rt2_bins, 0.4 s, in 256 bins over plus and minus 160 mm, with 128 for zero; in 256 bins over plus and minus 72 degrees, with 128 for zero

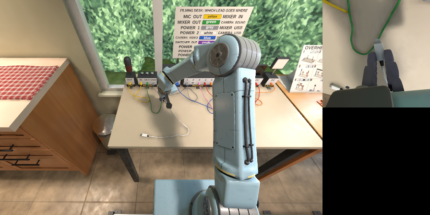R 597 183 885, 25 14 -96, 49 -87 0, 13. Base. Head 0 49. Camera 18 185 1469, 66 0 -75, 0 -100 0

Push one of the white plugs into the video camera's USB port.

0 208 95 117 134 117 86 255 128 128 128 128 128
